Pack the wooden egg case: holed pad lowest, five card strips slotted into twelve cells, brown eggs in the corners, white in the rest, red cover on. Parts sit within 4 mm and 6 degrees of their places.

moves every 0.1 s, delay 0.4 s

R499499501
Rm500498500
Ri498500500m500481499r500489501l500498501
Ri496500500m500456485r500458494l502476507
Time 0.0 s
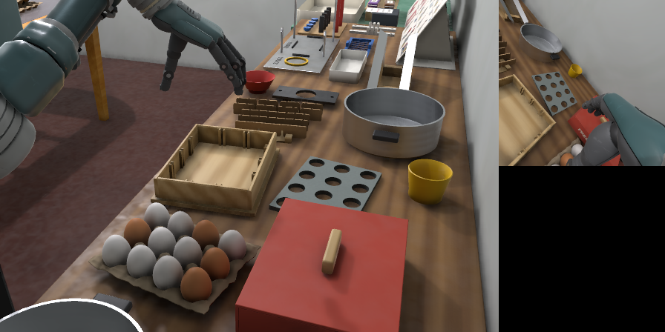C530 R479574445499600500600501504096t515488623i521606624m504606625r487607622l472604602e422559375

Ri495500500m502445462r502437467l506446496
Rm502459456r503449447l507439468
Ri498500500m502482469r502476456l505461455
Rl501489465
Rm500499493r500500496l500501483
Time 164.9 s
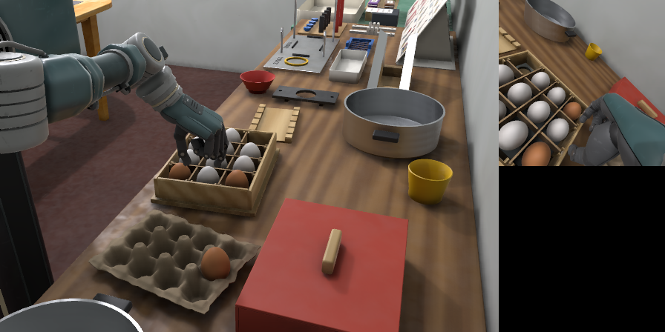C530 R477616449496600505599504487026t515519624i516574625m506544574r490541566l479539559e428551371

R507500449498524499500
R507501449498524499500
R507503451498524500500
R506508461498521500500
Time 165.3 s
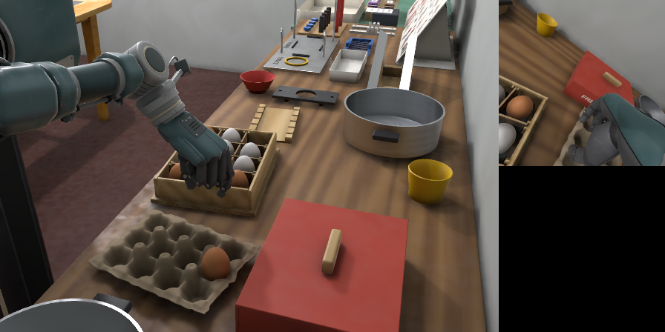C530 R481616426498600503588503452026t515519624i516574625m506544574r490541566l479539559e419550365

R504512473498516499500
R501509486498509499500
hold
R500499501
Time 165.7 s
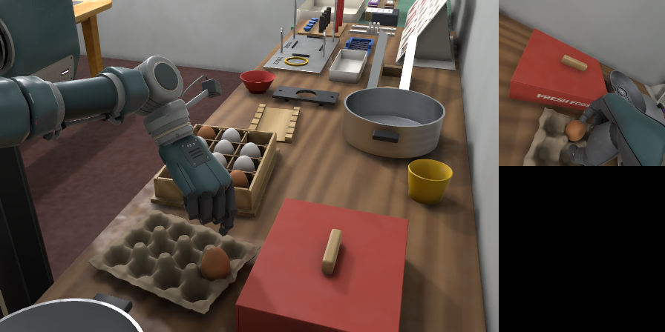C530 R484617405499600501566501425026t515519624i516574625m506544574r490541566l479539559e413552362

hold
R500501501500499500500
R500510501500496501500
R500519502499493502500
R500519502
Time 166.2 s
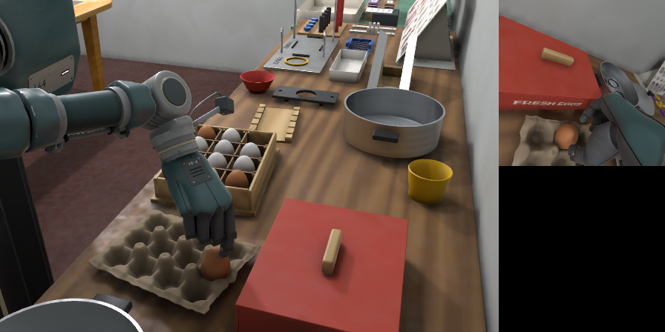C530 R485620401500600500560500420026t515519624i516574625m506544574r490541566l479539559e413554362

R500514501e501503500
R499507501
hold
hold
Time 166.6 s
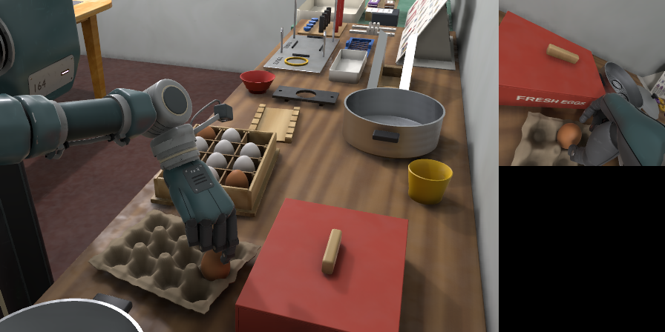C530 R485626401498600499565500424026t515519624i516574625m506544574r490541566l479539559e413556362

hold
Rt500505500i499496500
hold
Ri500496500
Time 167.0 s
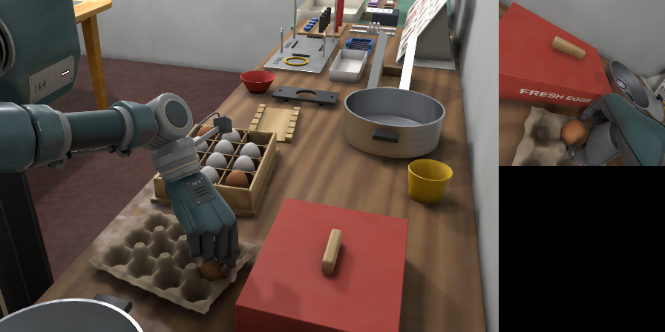C530 R485628401498600499565500424025t515519624i516574625m506544574r490541566l479539559e413556362

hold
Rt501510498i502489498m500500498r500500498l500501498
Rt501518496i502482496m500500497r500500497l501500497
R500499501t501520495i502480495m500500497l501500497
R500496502t502522494i503479494m500500497r500500497l501501497
R499487502t502522494i503478494m500500497r500500497l500500498
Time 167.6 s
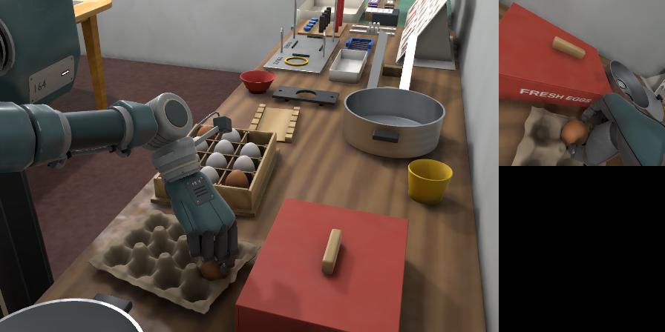C530 R485628400498600499565500424021t515522624i515572625m506544573r490541565l479539558e413556362

R499476502500499500500t502523494m500500497l500500498
R500464506500495500500i502477493m500500497r500500497l500500498
R501457513500491500500m500500497l500501498
R504466529500485500500m500500497r500501497l500501498
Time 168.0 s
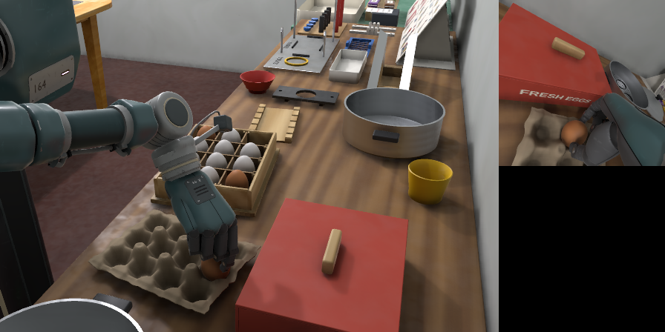C530 R485626401498600499565500424019t515523624i516571625m507544569r490540562l479540555e413555362

R507480544500481500500m500500497l500501498
R509491552500479500500e524491513
R509496554501479500500m500501498r499501498l500501499
R508499554501479500500
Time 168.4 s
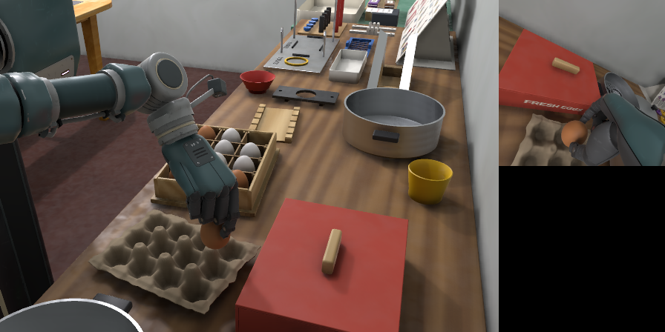C530 R486610407498600499575500433019t515523624i514571625m507544565r491541559l479540553e412549362

R508500554501479500500
R509499554501479500500
R509499554501479500500
R508499554501479499500
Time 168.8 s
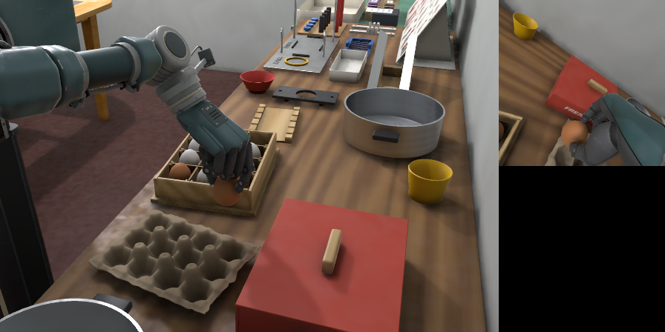C530 R490608430498600499592501460020t515523624i514571625m507545563r490542556l478541551e424546369

R508500553501480499500e525499525
R508500553501480500500
R508500554501479500500
R509499554501479499500
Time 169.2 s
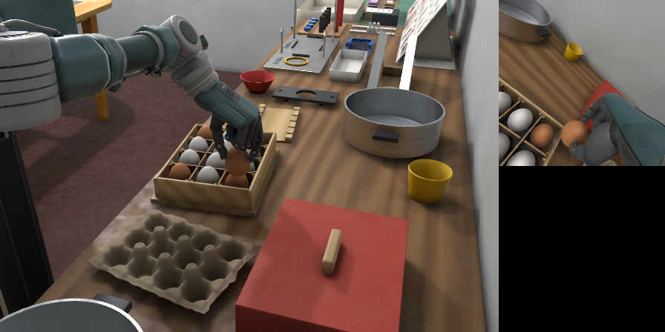C530 R494608453498600499600501491020t515523624i514571625m507545563r490542556l478541551e437546379

R509500553501479499500
R508502553501479499500
R508506551501480499500
R506513540501483500500
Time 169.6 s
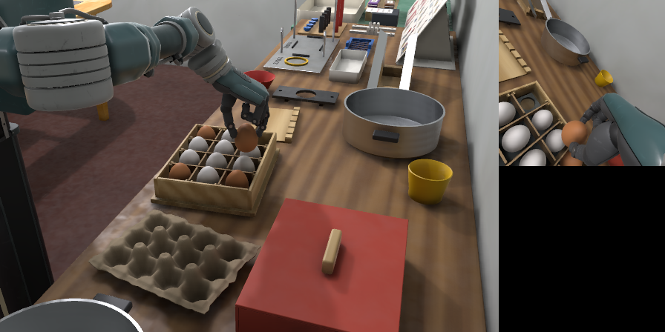C530 R498608476499600500597501522020t515523624i514571625m507545563r490542556l478541551e448546392

R504518526501486500500
R502513512
R500504503500498499500
hold
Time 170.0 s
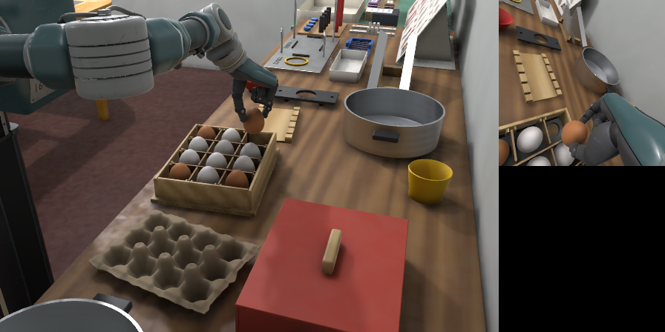C530 R502611497499600500587501550020t515523624i514571625m507545563r490542556l478541551e456550405

hold
R500511500500500501500
R500522500
R499525500
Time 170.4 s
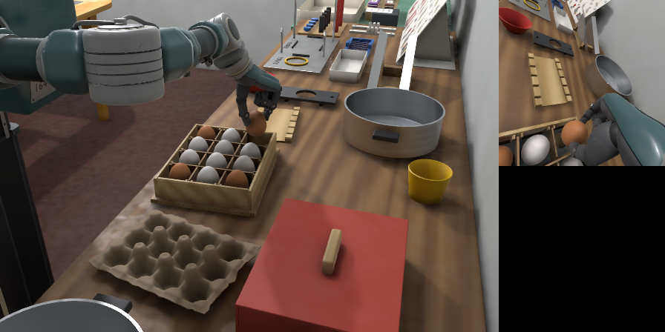C530 R502615500499600500583501556020t515523624i514571625m507545563r490542556l478541551e457552407

R499521501
R499514501
R499506501
R499503500
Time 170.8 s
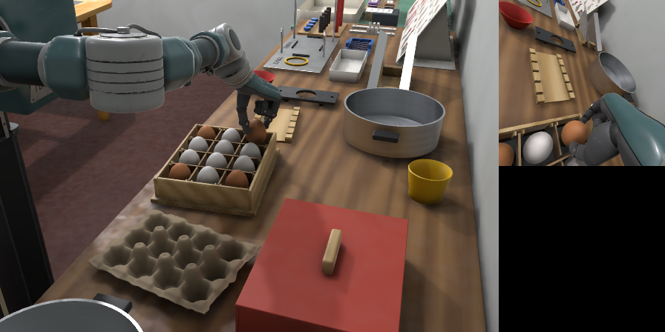C530 R502622500498600500583501556020t515523624i514571625m507545563r490542556l478541551e458556407

R499504501
Rt501523493i504477493r500501500
hold
hold
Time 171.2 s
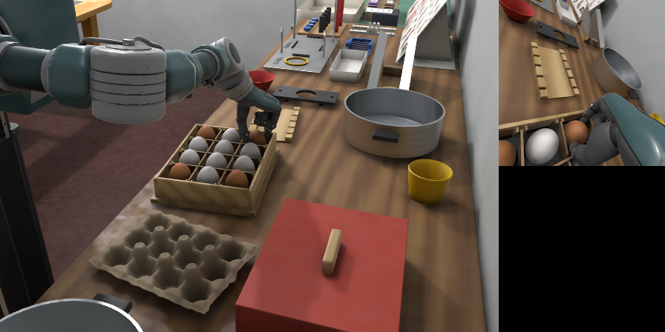C530 R502626500498600500583501556020t515523624i514571625m507545563r490542556l478541551e458559408

R499501500499501501500t501512498i502488498
Rt501500500i499500500r500499500
Rt500499500i499501500
Rt500498500
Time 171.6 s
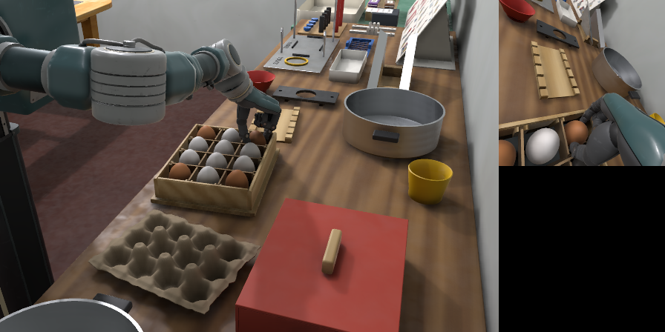C530 R502627500498600500583501556020t514523624i515571625m507545563r490542556l478541551e458559408

R499499501t500498500i500501500
R499497501t500497500i500502500
R499489501500499499500t500496500
R499480499500501499500t500496500
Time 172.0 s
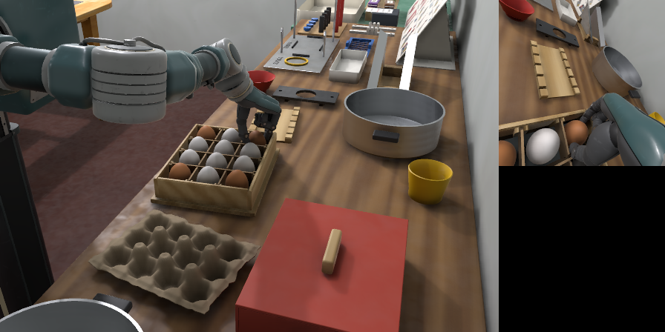C530 R502627500498600500583502555022t514522624i514573625m507545563r490542556l478541551e458559408

R495475492500510500500m500499503r500500502l500499501
R490475485500519500500t501500500i501500500m500499507l501497503
R485481477500526499500m500498507r500499506l500498505
R482488470499529499500m500499507r500499504l500499503
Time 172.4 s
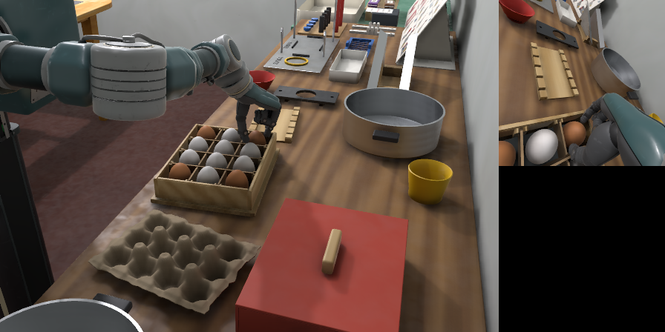C530 R502622499498600499583502555027t514519624i514575625m507545563r490542556l478541551e458557408

R481492467499531500500m500500505l500500502
R482494468499531500500r500500502l501500502
R483496471499528500500
R485496476499523500500m500500501r500500502
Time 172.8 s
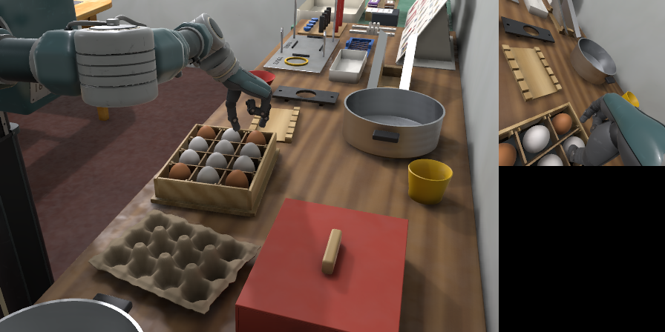C530 R496614490499600500597501522026t515518624i515575625m507543570r490540561l478539555e455551403

R491497486499514500500r500500502l500500502
Rr500500502
R499501501r500500502l500500502
hold
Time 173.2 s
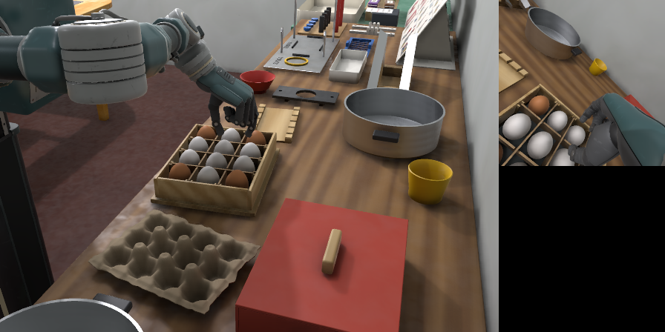C530 R489612476500600500598500481026t515518624i515575626m507543574r490540563l479539557e453548399

hold
hold
Rt500499500i500501500m500500501
Rt500493502i502509502m499501512
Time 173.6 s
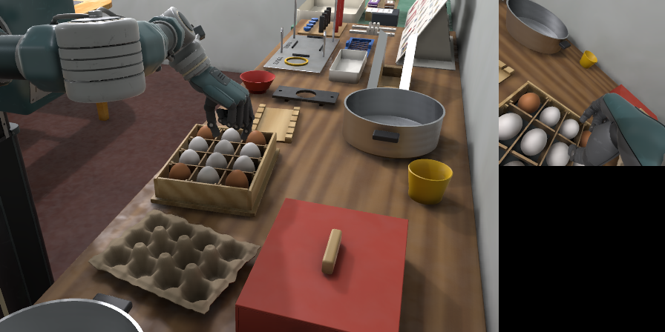C530 R489611475500600500597500477026t515518624i515575626m507543574r490540566l479539560e453548399

Rt500482501i504517501m498510532
Rt500475499i507525499m499539546
Rt500477497i506521497m500559537
Ri505513497m502545518
Rm501525502
Rm501511500
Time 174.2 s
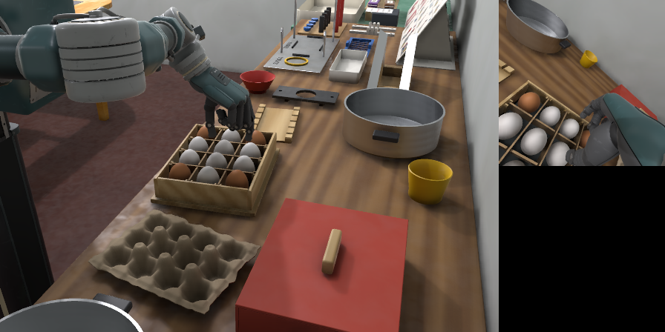C530 R489612475500600500597500477056t515502625i519593627m505554607r490540566l479539560e453548399

Rt500499500
Rt500502501i500499501m500499500
R502497496t500512502i500489502m500490500
R506494488500501500500t500517502i500484502m500489500
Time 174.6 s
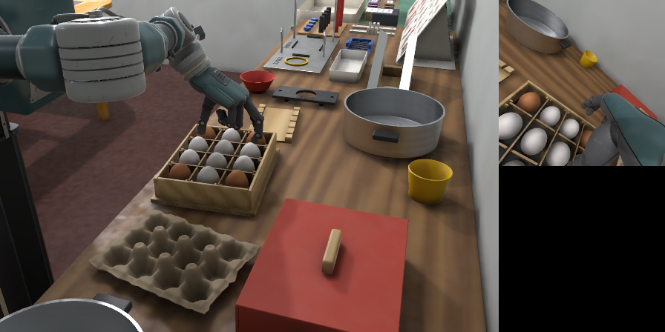C530 R489612475500600500597500477096t515488623i524605624m506604625r490540566l479539560e453548399

R511493476i500487500m500488500
R516494465500501500500t500510500i500491500m500488500
R520496457t500509500i500490500m500488500
R522499455500501500500t500510500i500489500m500488500
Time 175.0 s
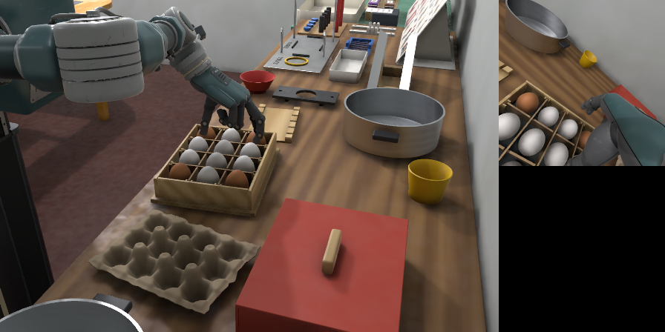C530 R490610473500600500597500476082t515498625i524595626m506596625r490540566l479539560e451547397

R522500455500502499500t500510500i500490500m500488500
R521499455t500509500i500489500m500488500
R521499455499502500500t500509500i500494500m500495500e479501479
R522499455t500503500i500493500m500495500e482500484
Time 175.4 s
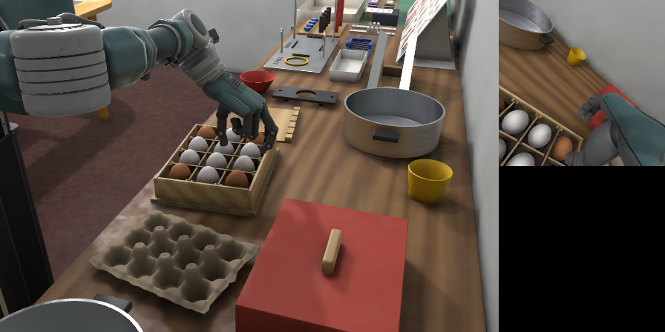C530 R499609455499600500597501475056t515511625i524582626m506582625r490540566l479539560e442547384

R522499455500502499500t500504500e483501486
R522499454t500504499i500496499m500497499e485505487
R521499454500501500500t501511498i500495499m500495499r500500498l500500498e487505489
R521499455500502500500t500502500i500501500m501500500r500499500l501500500
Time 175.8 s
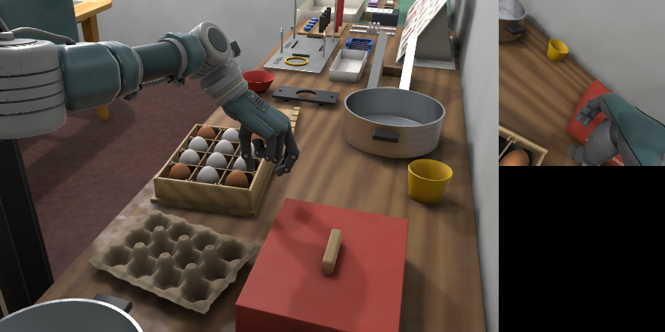C530 R508609434499600499596501473036t515521625i524572626m506572626r490540566l479539560e433548376

R522499456t500499500i500502500m500501500r500500501
R522499456499501499500r500500501l500500501
R519499459499501499500
R515499466500502499500
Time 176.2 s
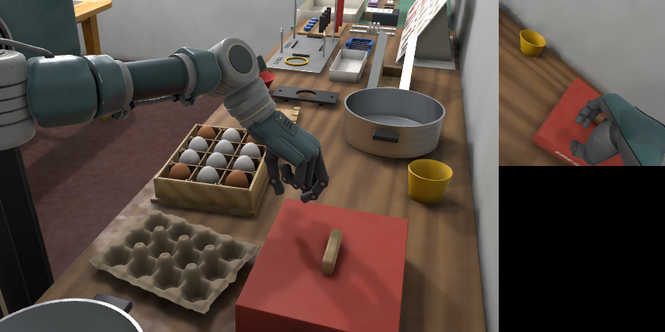C530 R518609413499600500596501470024t516528624i524567625m506567625r490540565l479539558e428549371

R510499479
R504499493
hold
hold
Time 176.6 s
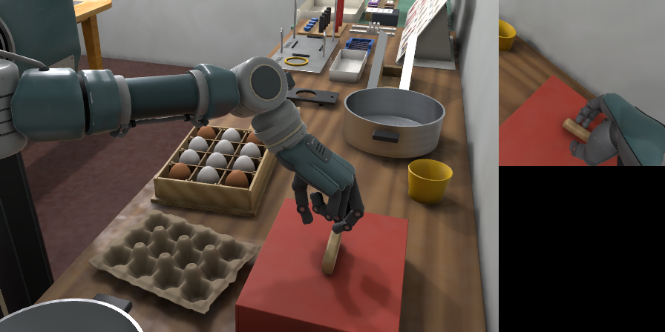C530 R527609395499600500595500469030t515525624i524569625m506569625r490540566l478539559e426551370

R499501501
R500507501499499500500t500505500i500496500m500496500
R500515502
R500521502499499500500t500505500i500496500m500496500
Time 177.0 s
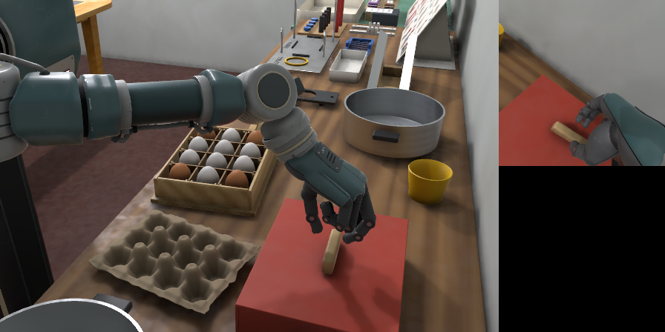C530 R528609393500600500595500468030t515525624i524569625m506569625r490540566l478539560e427552370

R499521501499500500500t500504500i500496500m500496500
R499513501t500503500i500496500m500496500
Rt500503500i500496500m500496500
Rt500504500i500496500m500496500
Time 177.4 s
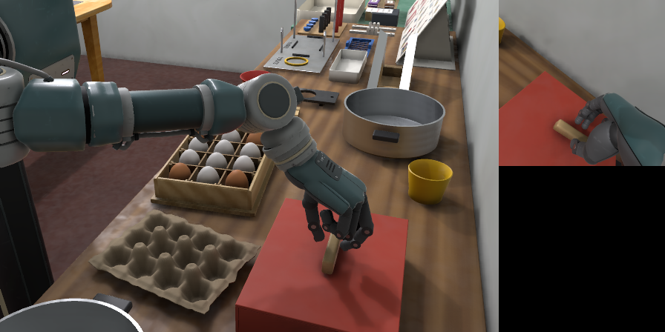C530 R528615393500600499595500470021t515529624i524566625m506565625r490540566l478539560e427554370

Ri500498500m500501500
Rt499500500i500499500m500499500
Rt500507497i499496498m500496498r500500499l501500499
Rt501515494i499492497m500491496r500500497l501500497
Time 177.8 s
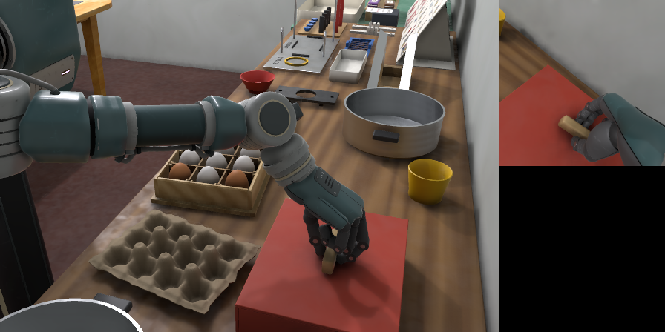C530 R528618393500600498595500469014t515533624i524562626m506562625r490540566l478539560e428556370

Rt502520492i498489496m499489495
R499498502t502519493m499490496r500500497l501500497
R500495502r500500497l501500497
R500485501
R499473502i499491497r500500497l500500498
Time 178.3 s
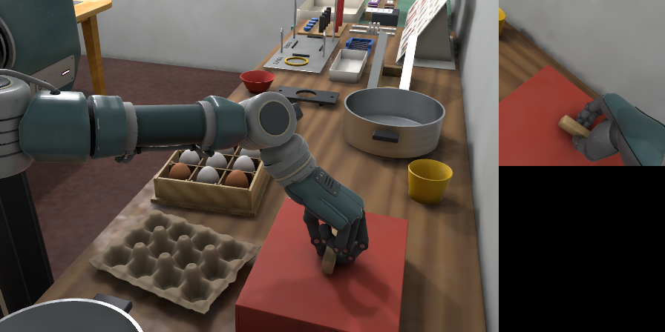C530 R528618393500600498595500469011t515535623i524561625m507561625r490540564l479539557e428556370

R496460505
R492453510500499500500r500501497l500501498
R482460523e492480498
R472474535500498500500e491484497
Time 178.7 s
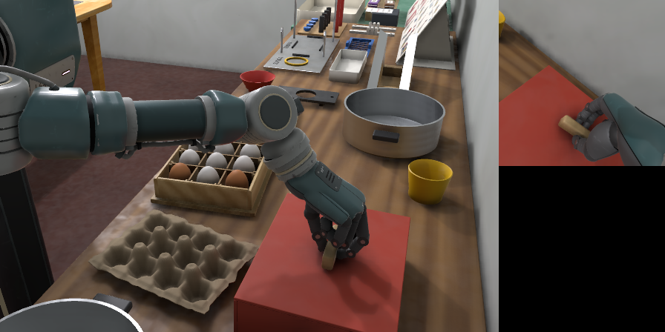C530 R528613393500600498595500469011t515534624i523560625m506560625r490540560l479539554e427553370

R466487541r499501498l500501499e491491496
R465495543500499500500e493493497
R465499544500499500500
R465499544500498500500r500502499l500501499
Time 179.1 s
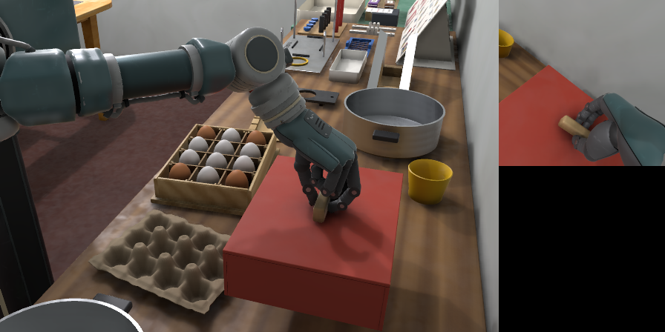C530 R521597402500600498596499471011t515535624i524560625m506560625r491541558l479540552e424545369

R465499544
R465499544501498500500
R465499544
R465499544500499501500
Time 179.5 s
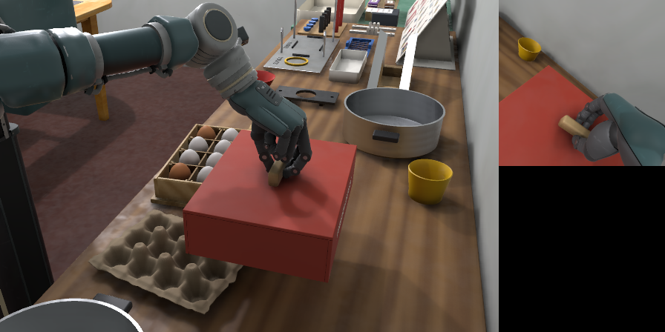C530 R506596420501600498596498473011t515535624i524560625m506560625r490542556l479541551e422543369

R465499544500498501500
R466499543500498500500e519489519
R470499537
R476499529500499500500
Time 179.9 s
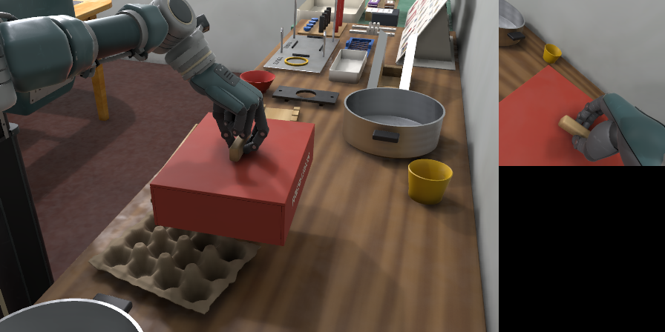C530 R491596439502600499597498475011t515535624i524560625m506560625r490543556l478542551e426540372

R486499517
hold
hold
hold
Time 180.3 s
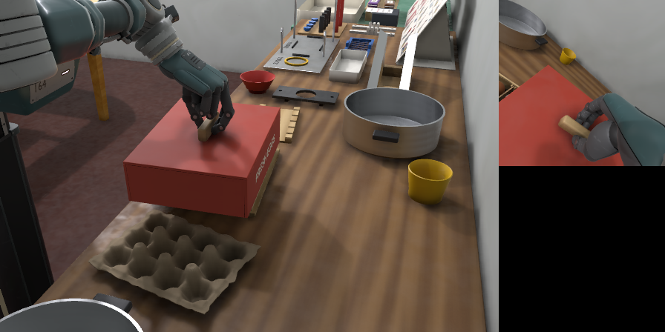C530 R478596455502600499597497477011t515535624i524560625m506560625r490543556l478542551e434536380

R505500520499500502500
R510500538
R513501546498499502500
R512501545498499503500
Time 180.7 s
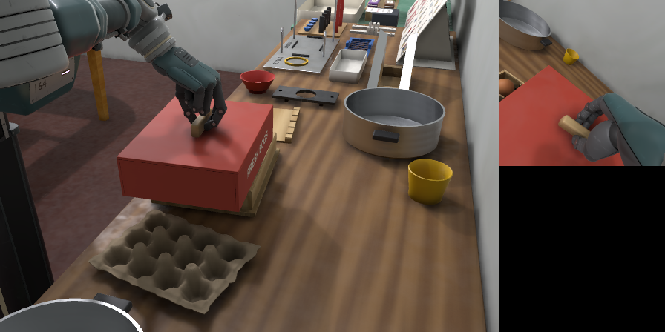C530 R477596456502600499597498477011t515535624i524560625m506560625r490543556l478542551e435536381

R511501543498500503500
R511501539498500502500
R508503526499500502500
R504507510499500502500
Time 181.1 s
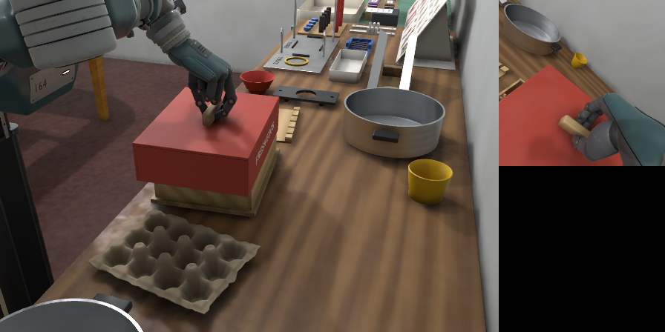C530 R482597473498600497597501478011t515535624i524560625m506560625r490543556l478542551e449534398

R501510501
R499510499
R497507500
R496503499
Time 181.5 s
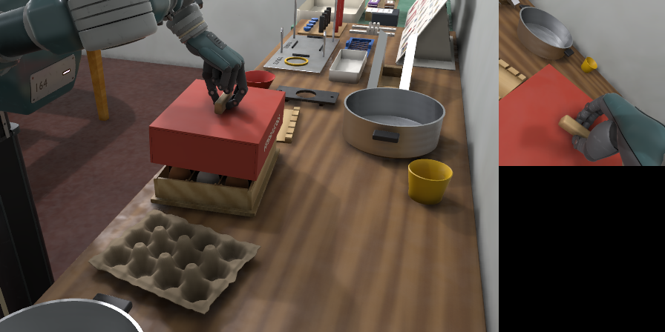C530 R486599484494600494597504477011t515535624i524560625m506560625r490543556l478542551e455535410

R495501498
R494502498
R495506498500500499500
R496509499501500498500
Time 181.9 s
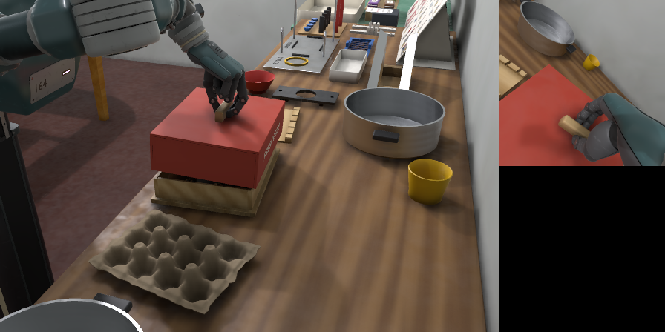C530 R485603484494600494597504478011t515535624i524560625m506560625r490543556l478542551e455537410

R496510500502500496500
R497508500502500496500
R498505501
R499501501500500499500
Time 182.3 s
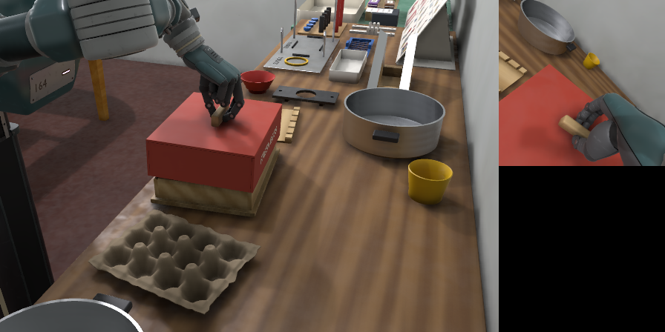C530 R483606482496600495597503478011t515534624i524560625m506560625r490543556l478542551e455538409

hold
hold
R498505501500500499500
R498511500
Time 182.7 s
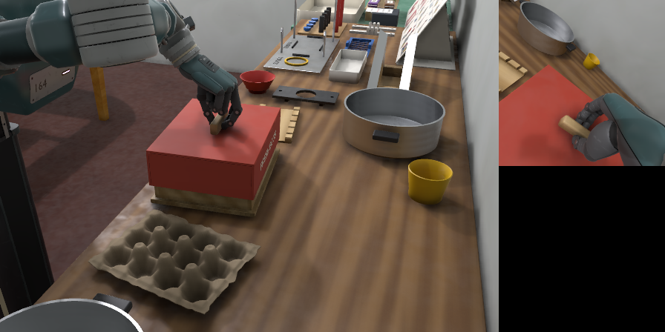C530 R483608482500600497597499478011t515535624i524560625m506560625r490543556l478542551e455540408

R499513500500500499500
R499512501
R499509502
R499505501
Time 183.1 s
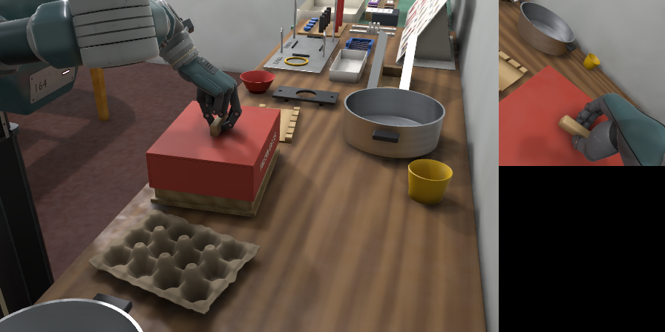C530 R483611482501600497598498478011t515535624i524560625m506560625r490543556l478542551e456542408

R499502501
hold
hold
R499502501500501500500t501509497i499495498m500495498
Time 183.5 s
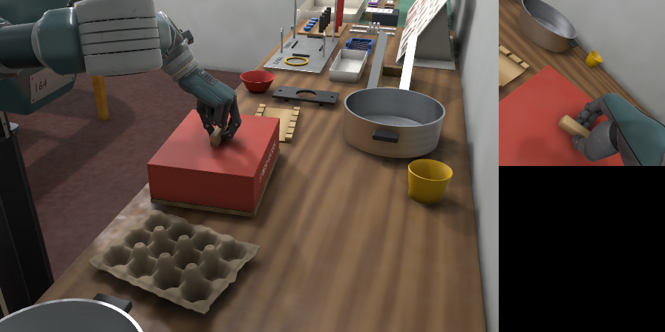C530 R483615482501600497598498478011t515535624i524560625m506560625r490543556l478542551e457544409

Rt500499500i500499500m500499500
Ri500501500m500501500
Rt500499500i500502500m500502500
Rt500498500i500503500m500502500
R499501500t500497500i500503500m500503500
Rt500489501i500508500m500508500r500498504l500499503
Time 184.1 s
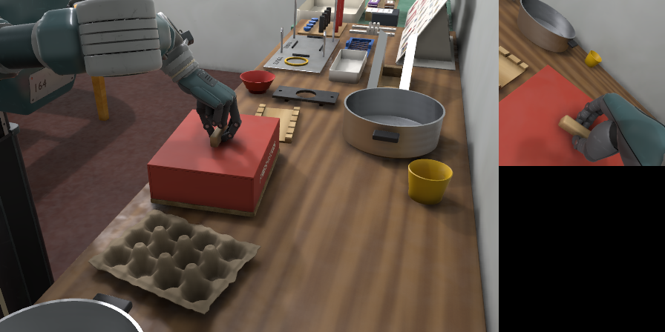C530 R483615482502600497597498477014t515533623i524562625m506562625r490543556l478542551e457544409

R499498501t500481501i500513500m500513500r500499503
R499493501t500476500i500513500m500514500r500498507l501498506
R499486501t500484500i500509500l500499504
R499469501t500496500r500500504l500500503
R499453502t500503500r500500502l500500502
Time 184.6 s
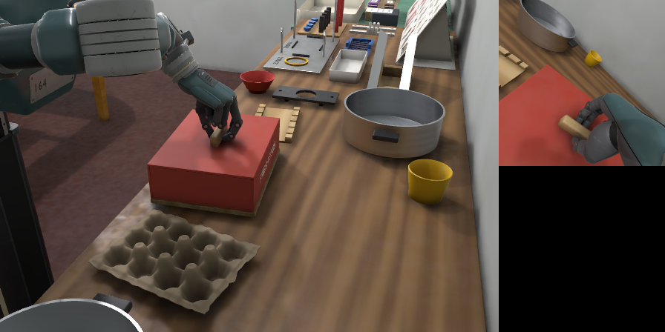C530 R483615482502600497597498477024t515529623i524568625m506568625r490542558l478541552e457544409

R499445502r500500502
R499449501500499500500t500503500
R499469501r500500502l500500501
R499489501
